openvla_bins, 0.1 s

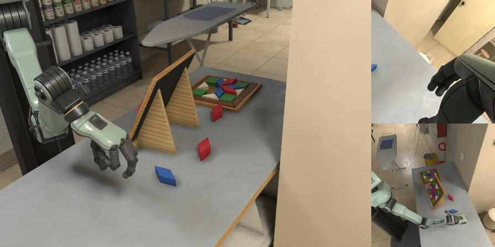R -185 114 1013, 5 87 49, 93 14 -35, 55, tips 20 19 149, 31 93 150, 9 94 150, -14 49 79. Base. Camera 755, -5 -87 -49

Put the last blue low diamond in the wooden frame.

140 128 146 127 111 119 121 128 128 128 128 128 128 128 128 128 128 128 128 128 128 128
